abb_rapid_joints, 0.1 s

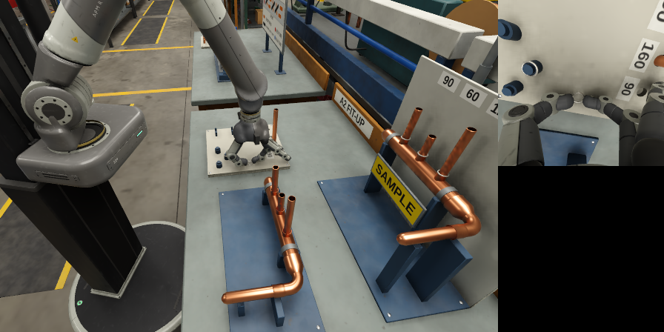R joints -27 33 -1 119 -7 32 -12, 476 202 4, 0 0 -100, 88 48 0, 14, tips 0 -24 158, 30 122 160, 0 13 160, -30 124 157. Torso joints 736. Camera 597 -474 587, -14 74 -66, 98 18 -1
MoveAbsJ [-27.1,33.2,-1.4,119.1,-6.6,32.2,-12.3], vmax, fine, tool0;
g_MoveTo 13.7;
Set_thumb [0.0,-24.0,158.1];
Set_index [30.3,121.5,159.9];
Set_middle [0.0,13.0,160.3];
Set_ring [-30.3,124.4,157.3];
Set_torso [736.0];

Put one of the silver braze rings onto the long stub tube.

MoveAbsJ [-27.1,33.3,-1.4,119.1,-6.5,32.1,-12.2], vmax, fine, tool0;
g_MoveTo 0.0;
Set_thumb [0.0,-20.0,156.1];
Set_index [30.3,114.5,165.9];
Set_middle [0.0,6.0,157.3];
Set_ring [-30.3,115.4,164.3];
